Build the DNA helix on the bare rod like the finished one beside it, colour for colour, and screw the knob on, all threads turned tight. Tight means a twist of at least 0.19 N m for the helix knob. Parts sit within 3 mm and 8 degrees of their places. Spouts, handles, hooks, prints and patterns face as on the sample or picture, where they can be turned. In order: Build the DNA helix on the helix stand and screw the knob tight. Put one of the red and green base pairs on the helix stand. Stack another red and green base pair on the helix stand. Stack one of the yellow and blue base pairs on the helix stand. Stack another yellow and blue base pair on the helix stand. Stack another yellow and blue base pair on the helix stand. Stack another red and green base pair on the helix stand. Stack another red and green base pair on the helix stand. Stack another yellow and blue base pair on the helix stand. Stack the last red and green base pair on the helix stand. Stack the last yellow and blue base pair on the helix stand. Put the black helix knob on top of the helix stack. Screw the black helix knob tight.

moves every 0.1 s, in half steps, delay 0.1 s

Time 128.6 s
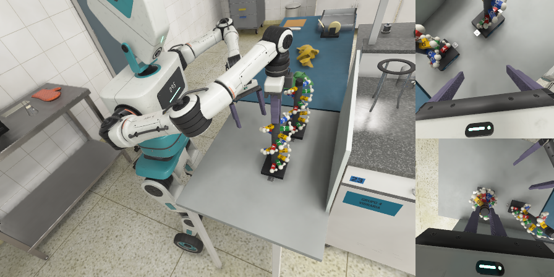C543 R533629398500600500537500593027e473581357 L517671448515595471412500452127e501596542

R500500500500522500493
R500500500500550500504
R500500500500576500500e497488502
R500500500500594500500
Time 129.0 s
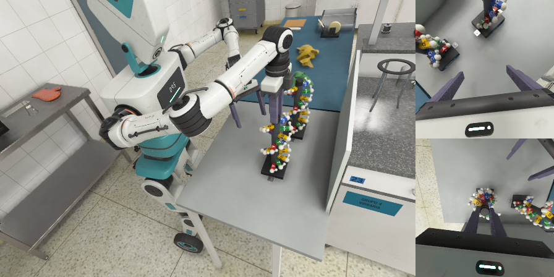C543 R533629398500600500559500580027e473581357 L517671448515595471412500452127e501596542

R500500500500604500500
R500500500500606500500
R501500502500606500500
R501500502500606500500
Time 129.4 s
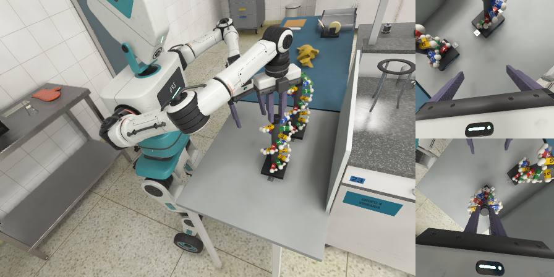C543 R533629398500600500599500515027e472579357 L517671448515595471412500452127e501597542

R501500502500606500500
R501500502500606500500
R501500502500606500500
R501500502502606499500e492482499
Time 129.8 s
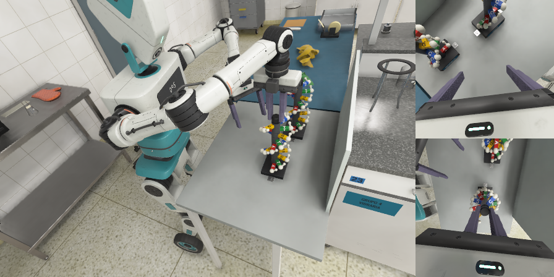C543 R533629398500600500585500448027e471577358 L517671448515595471412500452127e501596542

R501500502502606499500
R501500502500606500500
R501500502500606500500
R501500502500606500500
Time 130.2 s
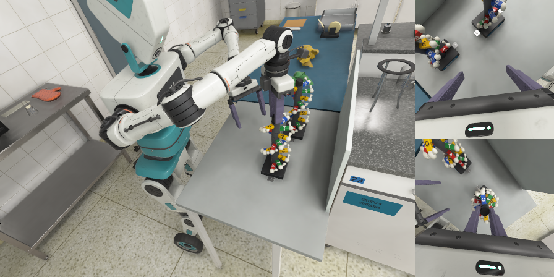C543 R533629398500600500511500401027e470574358 L517671448515595471412500452127e501596542

R501500502500606500500
R501500502500608500500
R501500502500606500500
R501500502500606500500
